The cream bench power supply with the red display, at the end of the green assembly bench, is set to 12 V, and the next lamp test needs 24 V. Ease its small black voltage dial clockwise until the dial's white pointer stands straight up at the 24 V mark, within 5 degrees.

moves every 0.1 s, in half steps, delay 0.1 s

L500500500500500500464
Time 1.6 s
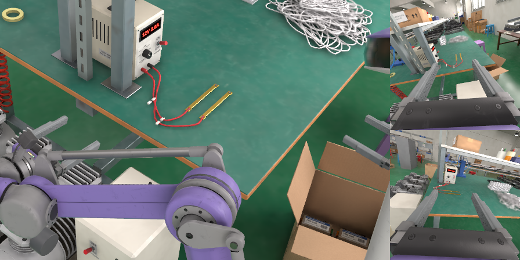C544 R617718493429507571570490571080e616663372 L464711468559515579578512439080e520668389

L507504511500496504500
L516510529501492508500
L530518555503488514500
L540524576504482522500
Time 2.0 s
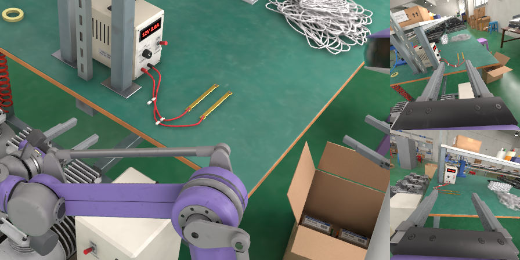C544 R617718493429507571570490571080e616663372 L466712472556516582580516442044e522667389

L547528584504480526500
L549528586504482528500
L547530588504484530500
L545530588504484530500
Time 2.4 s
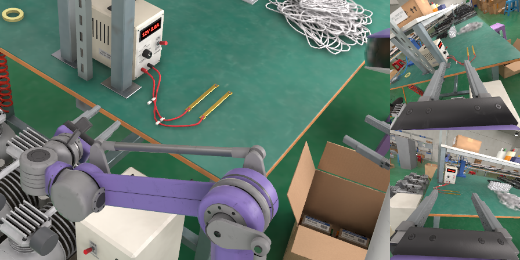C544 R617718493429507571570490571080e616663372 L477719490541523588582534453044e532665387

L545528588504486530500
L547528588504488530500
L545530588504488530500
L545530588503488532500
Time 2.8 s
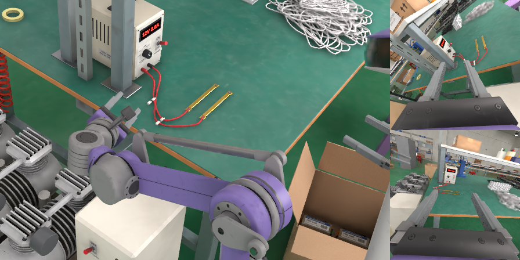C544 R617718493429507571570490571080e616663372 L488726512525528593575555463044e537664386

L543530590505488535500
L543528590505488535500
L541530590505488533500
L539530589505488533500
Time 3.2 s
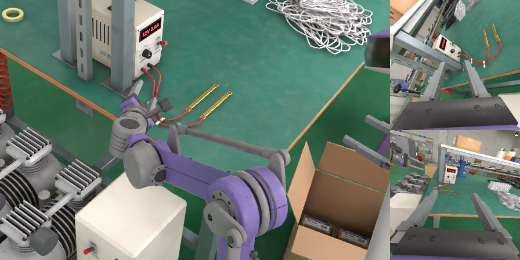C544 R617718493429507571570490571080e616663372 L498732531510528596561574472044e535666392

L537528589505488535500
L535528589505486535500
L531528587505484533500
L529528585506482531500
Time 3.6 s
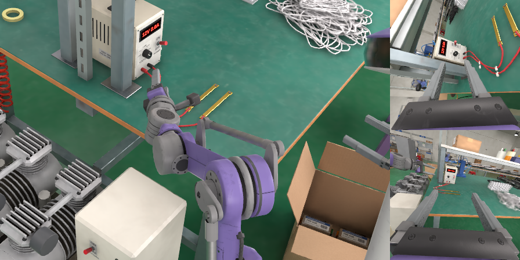C544 R617718493429507571570490571080e616663372 L506738550493524597543588481044e534671405

L525528584506482531500
L521528582506482531500
L516528580506480529500
L510530579504478528500
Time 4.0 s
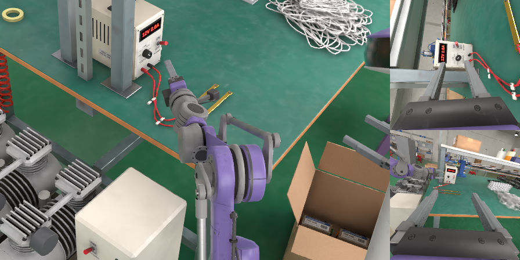C544 R617718493429507571570490571080e616663372 L510744566477517596526596489044e535679417

L502530576504476526500
L492528572504476526500
L485524559504476522500
L478520544503478518500
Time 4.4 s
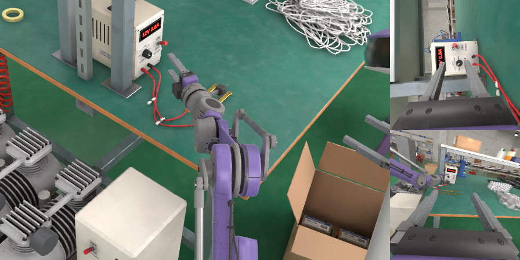C544 R617718493429507571570490571080e616663372 L510750582458507591507600495044e539695433

L480516528501484514500
L481512516501488510500
L485506509502492506500
hold
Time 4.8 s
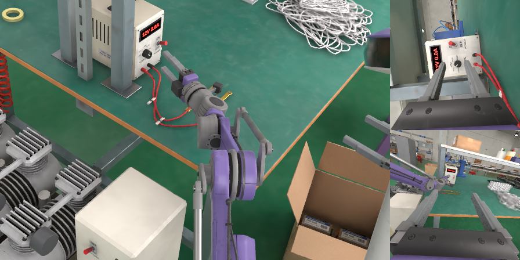C544 R617718493429507571570490571080e616663372 L506753588447501585498600497044e540708442

hold
L498500502
L487502509
L474506518
